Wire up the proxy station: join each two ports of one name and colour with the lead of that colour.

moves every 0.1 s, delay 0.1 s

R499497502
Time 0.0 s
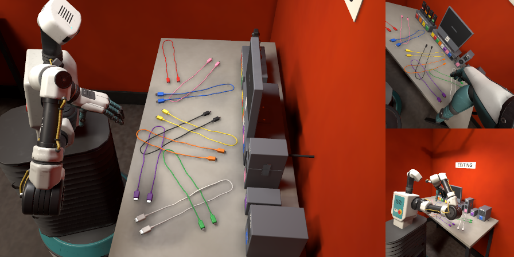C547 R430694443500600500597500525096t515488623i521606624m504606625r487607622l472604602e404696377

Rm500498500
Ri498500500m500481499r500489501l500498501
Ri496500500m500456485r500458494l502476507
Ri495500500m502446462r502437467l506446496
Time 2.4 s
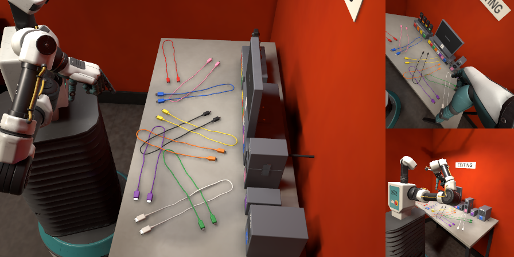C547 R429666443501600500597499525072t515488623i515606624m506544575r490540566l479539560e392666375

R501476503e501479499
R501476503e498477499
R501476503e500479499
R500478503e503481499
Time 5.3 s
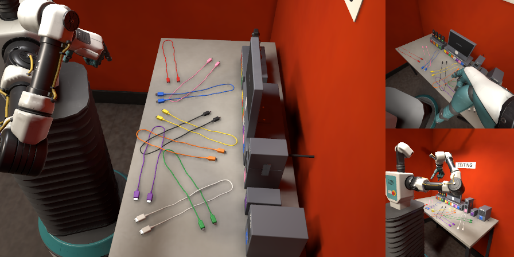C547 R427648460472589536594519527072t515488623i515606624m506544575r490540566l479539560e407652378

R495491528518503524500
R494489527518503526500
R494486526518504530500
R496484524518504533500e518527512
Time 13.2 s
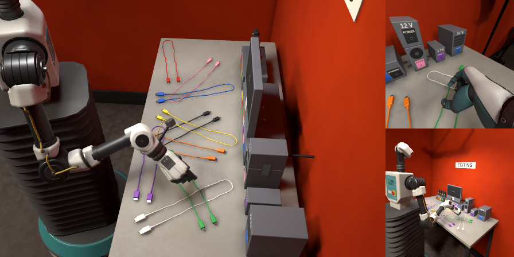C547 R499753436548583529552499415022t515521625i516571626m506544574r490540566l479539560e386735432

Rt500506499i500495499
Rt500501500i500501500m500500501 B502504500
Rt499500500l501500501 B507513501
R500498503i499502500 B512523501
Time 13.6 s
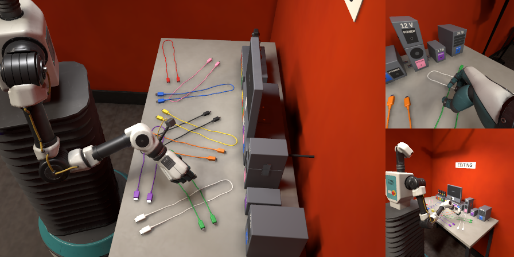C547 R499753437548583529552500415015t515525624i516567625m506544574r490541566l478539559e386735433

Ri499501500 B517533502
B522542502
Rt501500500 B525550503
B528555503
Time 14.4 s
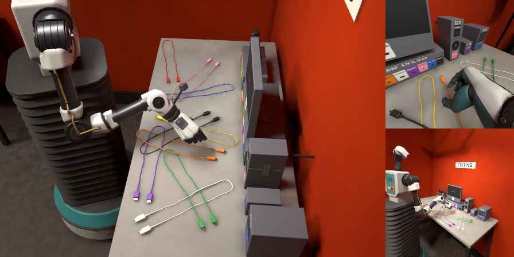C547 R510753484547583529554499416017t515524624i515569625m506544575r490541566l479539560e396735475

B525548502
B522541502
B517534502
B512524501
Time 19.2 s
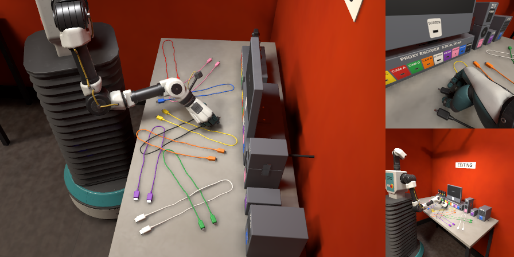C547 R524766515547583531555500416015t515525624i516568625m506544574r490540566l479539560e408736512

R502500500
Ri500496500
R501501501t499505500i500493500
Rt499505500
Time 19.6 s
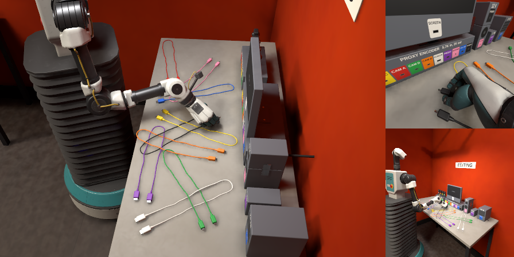C547 R524766514547583531555500416010t516529625i516565626m506543574r490540566l479539560e408736512

Rt499505500i500494500
Rt499506499i501493499
R499499501t499502499i501495499
R499492500t499508497i501492497m500500499r500500499l500500499
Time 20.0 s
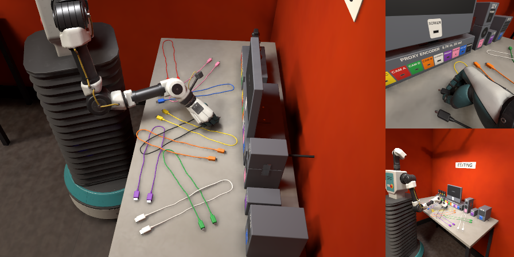C547 R524766515547583531555500416004t516533625i516559626m506543574r490540566l479539560e408736512

R500483496500501500500t500514496i502486495m500500497r500500497l500500497
R501475485500504500500t501512497i501490497l501500497
R502474473500508500500t501509498i501492498m500500497r500500497
R503478461499513500500m500500497r500500497l501501497
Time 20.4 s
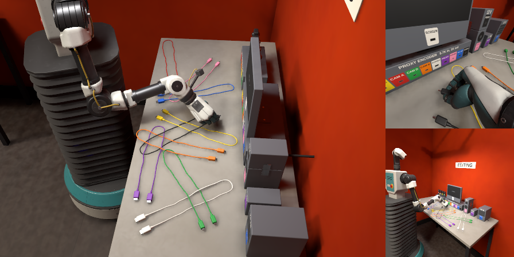C547 R525760510548583529551500414002t515534625i516559626m506544572r490540564l479539557e409735509

R503484454499517500500m500500497
R503490449500521500500m500500497r500500497l500500498
R504495447500522500500m500500497r500500497l500500498
R504501448499522500500
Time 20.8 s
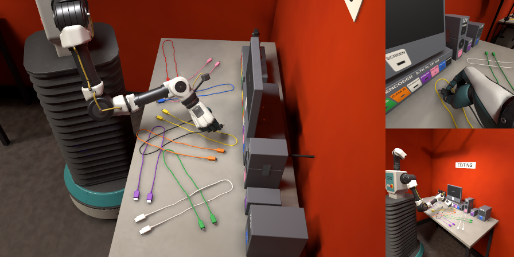C547 R526755491553583517529500404003t515533625i516559626m506544568r491540560l479540554e413731498

R504506451499521500500m500500497r499501498
R506509456499518500500t502510497i502489496m500500497l500501499
R509510461499515500500t502512496i502488495r500501498
R514508471500511500500t501510497i501490497m500501498l500501499
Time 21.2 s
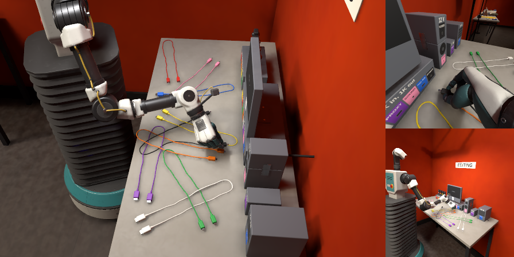C547 R529758470556583501502500400003t516533625i516558626m506544564r490541558l479540552e420726492

R517506480500508500500t501512496i502489496r500501499l500501499
R517503490t501514495i502487495
R513501497t500508497i501492497r499501499
R506499501t500508498
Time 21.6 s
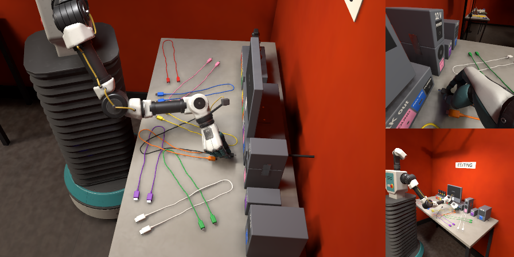C547 R535761462555583496493500400003t516534624i516558625m507545563r490542557l478541551e429724495

Rr500501500
hold
hold
hold
R502497501500502500500t501510497i501491497
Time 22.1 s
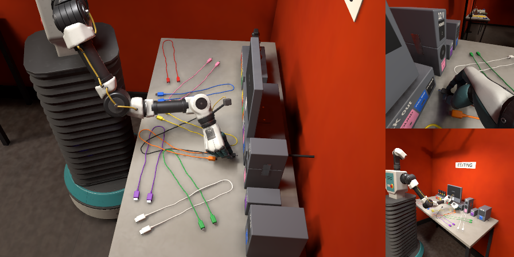C547 R536761463555583496493500400004t516533624i516559625m507545563r490543557l478542551e430724496

R505496501500503500500
R508496501500503500500
R509497501r500500499
R507498500
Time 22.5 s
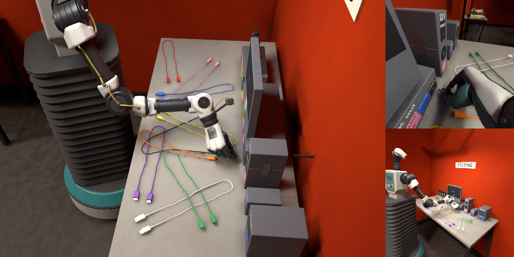C547 R538761462555583494490500401003t516533624i516559625m507545563r490543557l478542551e434723498

R505498500
R503498500
R502498501
R502498501
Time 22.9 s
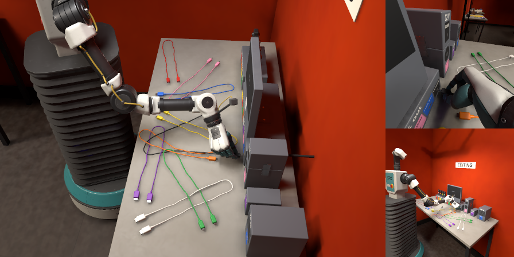C547 R541761462555583494489500401003t516533624i516559625m507545563r490543556l478542551e437723500

R502498500
R502498500
R502498500
Rt502511497i502489497
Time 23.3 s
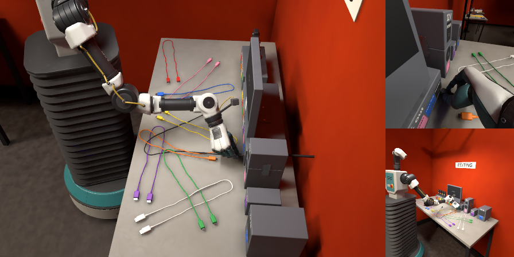C547 R542761462555583494489500401003t516534624i516559625m507545563r490543556l478542551e438722500

R501497501t502513496i502487496
Rt503515495i503485495
Rt503517495i503483494
Rt503518494i503481493
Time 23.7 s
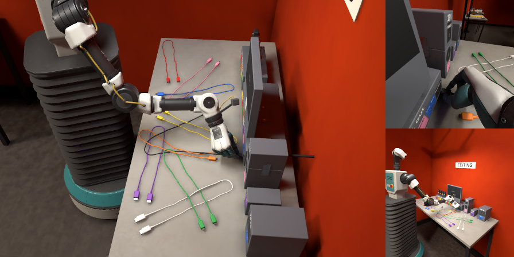C547 R542761462555583494489500401003t515534624i516559626m507545563r490543556l478542551e438722501

Rt504521492i504478491
R501498501500501499500t504523491i505476490
R502498502501502498500i505476489
R504498502501503498500
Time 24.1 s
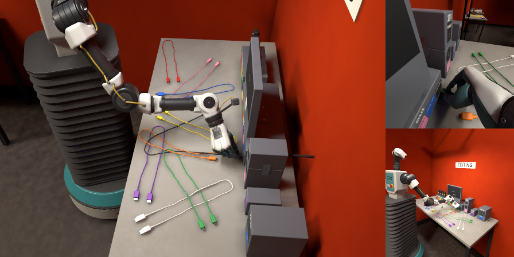C547 R542761462555583494489500401002t515535624i516558626m507545563r490543556l478542551e438722501

R505498503502503498500
R507498503502503498500
R508498503503503497500
R508498503503504497500
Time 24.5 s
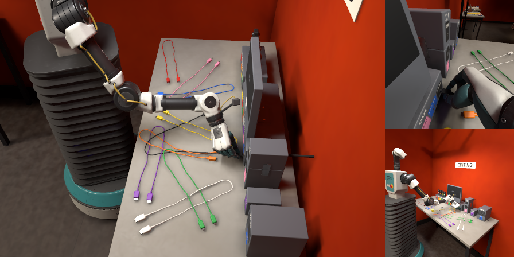C547 R543761463557582493484503401002t515535624i516558626m507545563r490543556l478542551e440721502

R509498504502504497500
R509498504501502498500t507523491
hold
hold
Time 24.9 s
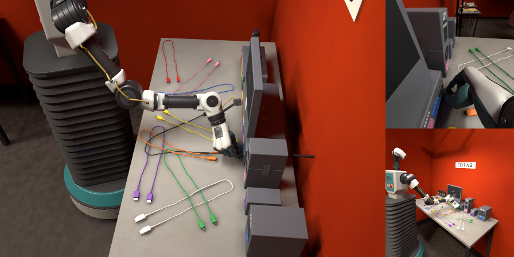C547 R544760463558581492479506402001t512536624i515559626m507545563r490543556l478542551e442721504

Rt509524490i505472487
R508499503501500498500t510526489i506470486
R509499503502501498500t510527488
R510499504502502497500t506527488i506470485
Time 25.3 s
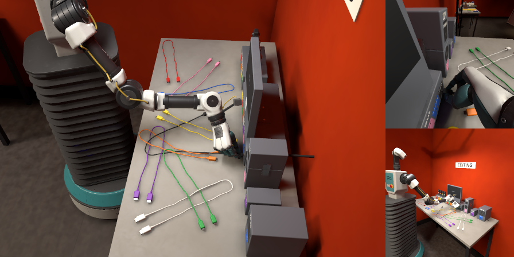C547 R544761463558581492479506402001t513536623i516559626m507545563r490543556l478542551e442721504

R510498503
Ri506469485
hold
hold
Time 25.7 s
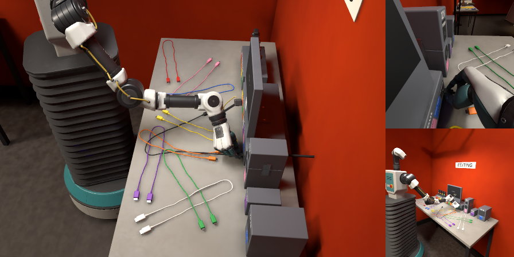C547 R545761463559580492476508403000t510538623i515560626m507545563r490543556l478542551e443720504

hold
R502498502499496500500t505513496i503483494
R498498500498494501500t501500500i500499500
R498499500497492502500t500498500i500502500
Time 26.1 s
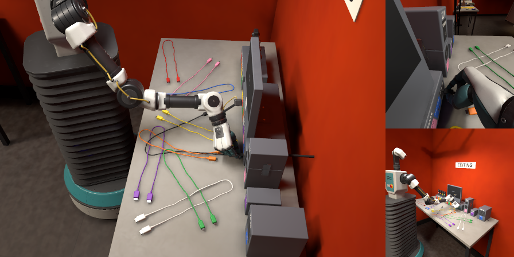C547 R545761463559580493478507403000t510538623i515561626m507545563r490543556l478542551e443720504

R499499501496491503500t499496500i499504500
R497498502496492503500t501491500i499508499m500500502r500499502l500499501
R494498501496493502500t504491501i500507499m500501504r500497503l501497503
R492498501i500504499m500500505r500498506l500498505
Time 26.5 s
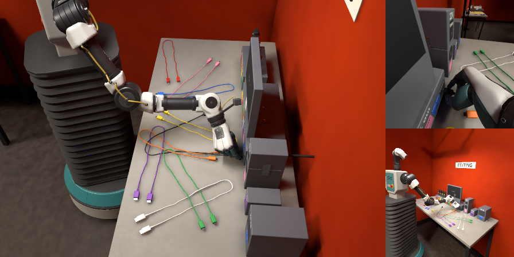C547 R545761463557582495489502401008t509532623i515566626m507545563r490542556l478541551e440722502

R490499501499498501500t503497501i501500500m500498508r500499504
R490499502t502499501i500498500m500498506r500500503l500500502
R490500502r500500502l501500502
R493499501t501500500m500500502r500500502
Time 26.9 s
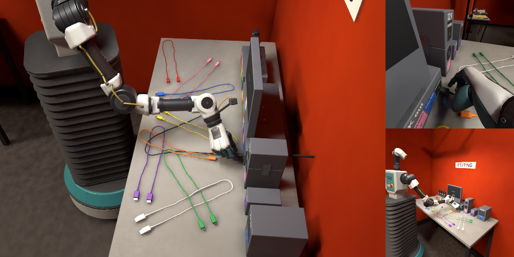C547 R541761463556583496492500400016t514526624i515569625m507543572r490540562l478539556e436723500

R495499499r500500502l501500502
R497498499r500500502l500500502
Rr500500502
Rm500500501l500500501
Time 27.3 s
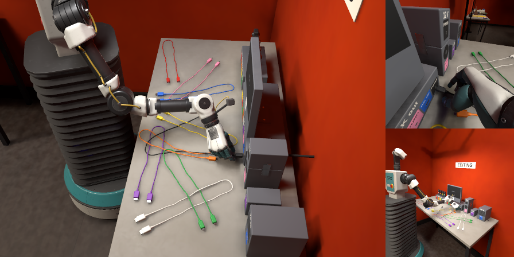C547 R539762463556583496492500400015t515526624i515569625m507543573r490540565l479539558e433724498

hold
hold
Rt500511500i501488500
Rt501504499i501496499
Rt502514496i502487496m500500498r500501498l500501498
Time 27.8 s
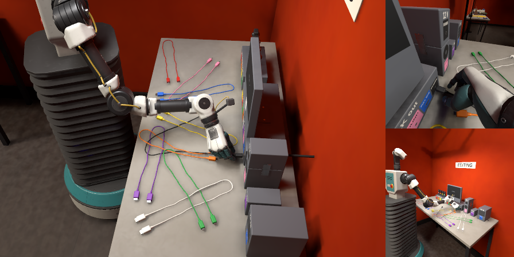C547 R539762463556583496492500400007t515531624i515563626m507543574r490540566l479539559e433724498

Rt500503500i500495500m499500500r500500501l500500501
Rt499499501i499501501r500500501l500500501
Rt499498502i499501502
hold
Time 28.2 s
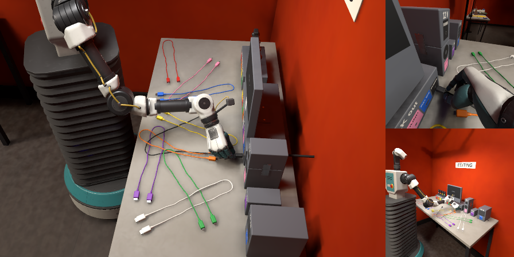C547 R539762463556583496492500400001t515534624i516558625m506543574r490540566l478539560e433724498

Rt501510497i502489497m500500499r500500498l501500499
Rt502521492i504478491m501500497r500500497l501500497
Rt503524490i505475488
Rt501515494i502485493m500500497r500500497l501500497
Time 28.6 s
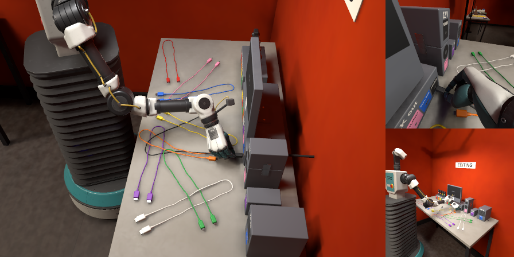C547 R539762463556583496492500400000t516539623i517553624m506543572r490540564l479539558e433724498

Rt500507498i501492497m500500497r500500497
R501498501t500505498i501492497m500500497l500500498
R502498501501501499500t501507498i502490496m500500497r500500497l500500498
R503498501502503498500t501508497i502489495m500500497l500500498
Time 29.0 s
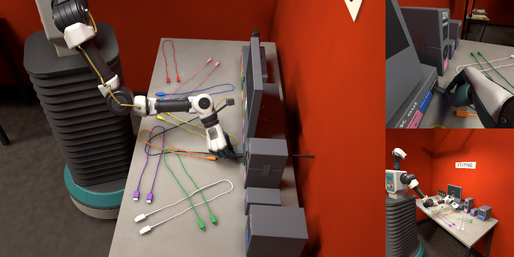C547 R539761463556583496492500400000t516542622i517552624m507543569r491540561l479539555e433724498

R504498501502504498500m500500497r500500497l500501498
R505497501502503498500t501506498i502491497m500500497r499501498l500501498
R505496502502502498500i502492497m500500497
R506495502501502498500t501505498i501492497m500501498r500501499l500501499
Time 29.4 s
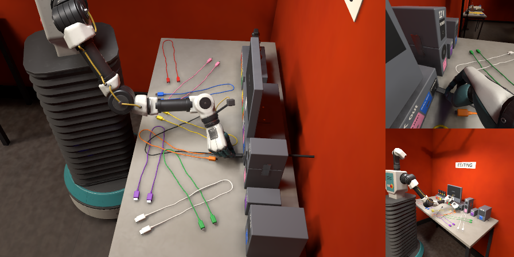C547 R539761463557582495487503401000t515542622i517552624m507544565r490541558l479540552e435723499

R507494502501502498500t501503499i501494497r500501499l500501499
R508495503502502497500t501500500i501496498m500501499
R509495503502502497500i501496499r500502499
R511496503502503497500t502502500i501492498
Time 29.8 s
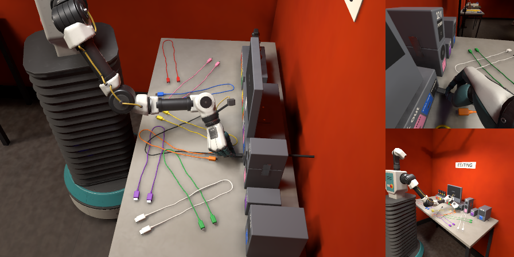C547 R539761463558581495484505401000t514543622i516554624m507545563r490542557l478541551e435723499

R512497503502502497500t502508497i502487495
R513498503502501497500t503506498i502489495
Rt503502500i502491497l500501500
Rt502499501i501493498
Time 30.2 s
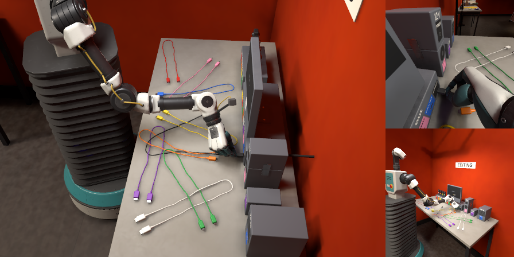C547 R541760463559580494480508402000t513545621i516555625m507545563r490543556l478541551e437722501

Rt503498501i501494498m500500501
Rt503496502i501495499m500500502r499499501l501499501
R508499503i501496499r499499502
R505499502t502493502i500499499m500499503l500500501
R501498501t502488502i499506500m500500504r500499506l500499503
R500498502t501484502i499511500m500500505r500499504l501498506
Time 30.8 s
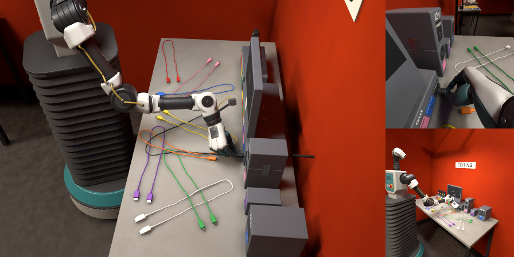C547 R540760463560580495480508402000t514543623i516555625m507544565r490542558l478541552e437722500

Rt502486501i499512500l501498506
R499497501i499511500m500500502r500500502
R496495501t500498500i499508500m499500502
R487490501500499500500i500502500r500500502l500500501
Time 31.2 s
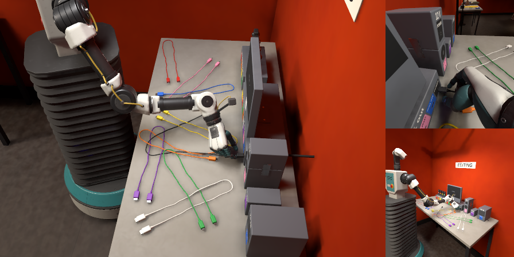C547 R541760464560580495481509402014t515527624i515567625m507545570r490541563l479539558e436723500

R479486504500497500500i500498500m500500502r500500502
R476485510499491500500m500500502
R478486518499484500500
R482489525499477501500r500499501
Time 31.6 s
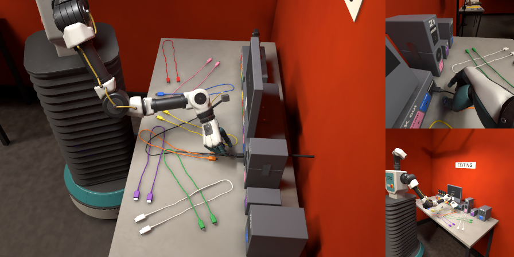C547 R534756465561579498486508401015t515526624i515569625m506544572r490541565l478539559e428724494

R485491531500472501500m500499501
R489494533500470500500
R492496532499469500500
R494497531499468500500m500500501
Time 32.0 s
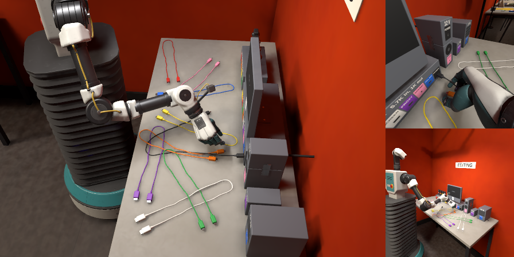C547 R528753477557580519522507403014t515526624i515568625m506543574r490540566l478539559e415722483

R495497530499468500500
R496497528499468500500
R496497527499468500500
R495497526500468500500
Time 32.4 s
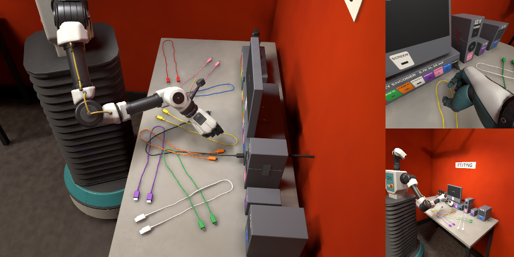C547 R525752490544581540562505421014t515526624i515568625m506543574r490540566l478539559e409717474

R494497526500469500500
R490498524499468500500
R487497522499468499500
R484498518500468499500
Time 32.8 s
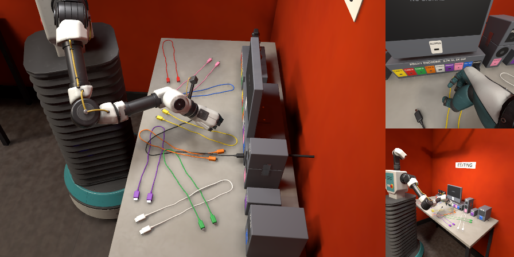C547 R522752501522581554589505456014t515526624i515568625m506543574r490540566l478539559e409709467

R481498515500468499500
R479499511499469500500
R477499509499469500500
R475499506500469500500
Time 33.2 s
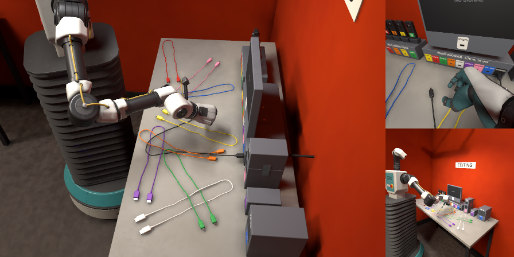C547 R513752508498582558600503498014t515526624i515568625m506543574r490540566l478539559e413697459

R474498504500468499500
R472498503500468499500
R471499504500468499500
R469499504500468499500
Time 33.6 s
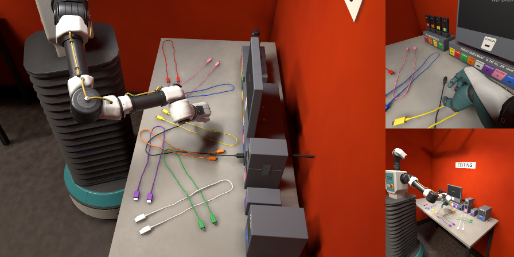C547 R502752509475582552591502541014t515526624i515568625m506543574r490540566l478539559e417690456

R467499504501469500500
R467500504501472500500
R468501504500475500500
R471502504500479500500
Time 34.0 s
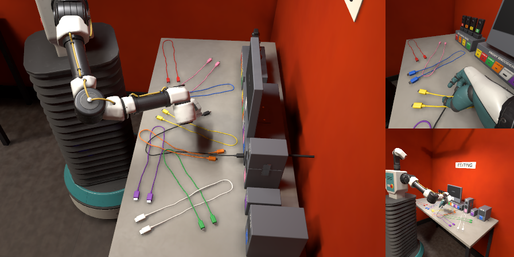C547 R489753511457582538567500575014t515526624i515568625m506543574r490540566l478539559e419693458

R474502504500483500500
R480504505500489500500
R487505504500494500500
R494503503500497500500
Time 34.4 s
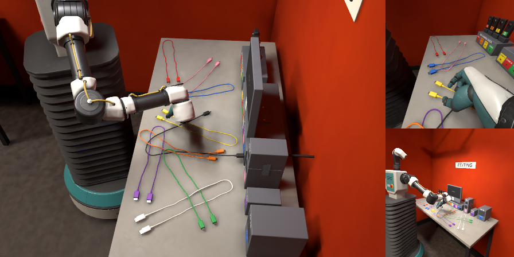C547 R478754512450582526547500588014t515526624i515568625m506543574r490540566l478539559e418695459

R498500502
hold
hold
R492506505500502500500t500499500
